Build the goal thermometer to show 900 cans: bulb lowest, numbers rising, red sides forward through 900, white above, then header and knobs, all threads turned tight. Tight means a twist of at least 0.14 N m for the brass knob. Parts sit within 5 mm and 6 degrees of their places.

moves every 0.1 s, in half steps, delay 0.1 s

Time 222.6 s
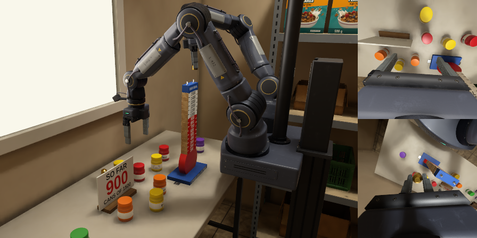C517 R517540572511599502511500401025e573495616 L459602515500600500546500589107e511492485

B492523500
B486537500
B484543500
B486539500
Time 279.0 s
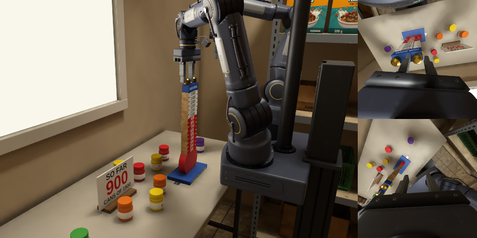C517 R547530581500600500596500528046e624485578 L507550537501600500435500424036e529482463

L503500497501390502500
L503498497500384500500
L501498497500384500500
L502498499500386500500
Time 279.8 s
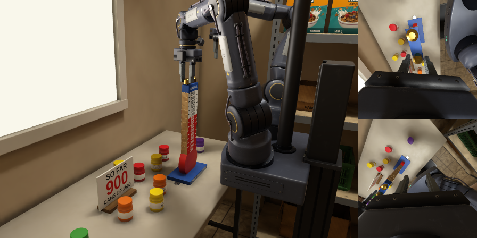C517 R547530581500600500596500528046e624485578 L507550537500600500580500440036e533481464

L503498497500386500500
L502500499500386500500
L502500499500386500500
L501498497500384500500
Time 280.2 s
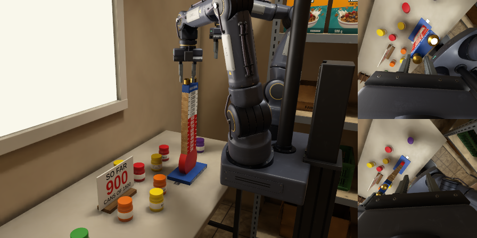C517 R547530581500600500596500528046e624485578 L507550537500600500598500519036e536480465

L501498497500386500500
L501498497500386500500
L502500499500386500500
L502500499501386502500
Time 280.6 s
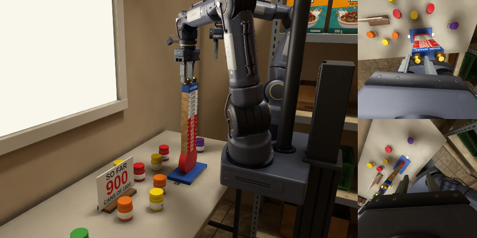C517 R547530581500600500596500528046e624485578 L507550537500600500551500586036e538480466

L502500499501388502500e519496509
L503498497500386500500
L503498497500384500500
L501498497500388500500
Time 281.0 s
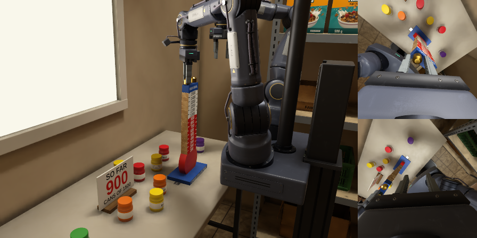C517 R547530581500600500596500528046e624485578 L508550537500600499471501596036e541479468

L501500497500388500500
L501498497500386500500
L502498499501386502500
L502498499501384502500e526500514
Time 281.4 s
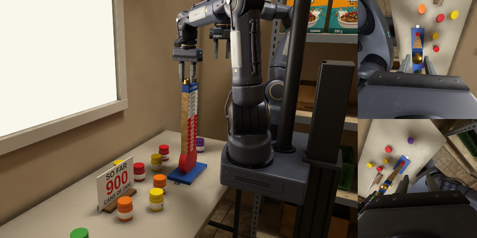C517 R547530581500600500596500528046e624485578 L508550537500600499410501543036e544479469

L501500497500384500500
L501500497500394500479
L501498497500434500500
L501498497500474500500
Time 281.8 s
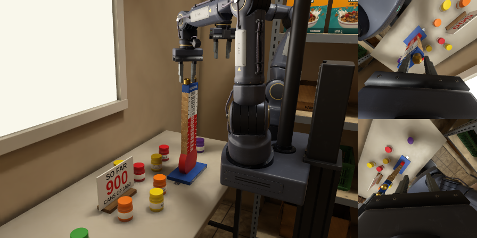C517 R547530581500600500596500528046e624485578 L508550537500600500406500467036e550479472

L501500497
hold
hold
L501500497501508502500
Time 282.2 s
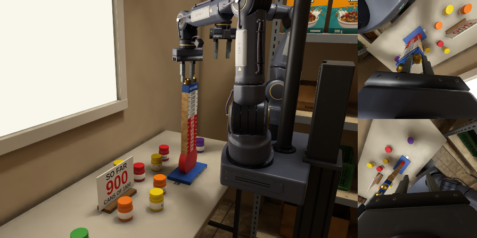C517 R547530581500600500596500528046e624485578 L508550537501600500407500463025e550479473

L501500497501546502500
L501500497500588500500
L501500497500610500500
L501500497500614500500
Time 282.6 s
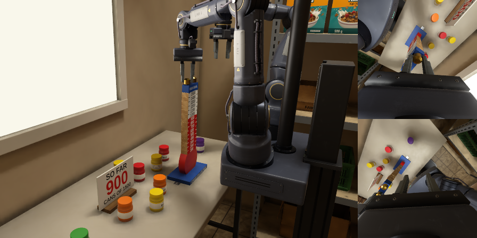C517 R547530581500600500596500528046e624485578 L508550537500600500400500505025e548479471

L501500497500614500500
L501500497500612500500
L501500497500614500500
L501500497500616500500
